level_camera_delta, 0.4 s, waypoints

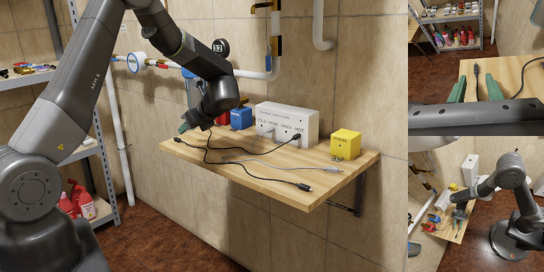R -86 382 1052, -54 60 59, 74 0 68, 36. Base. Camera 445, -3 37 93, 100 8 0

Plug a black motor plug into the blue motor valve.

R463545540500502500500 B500500500
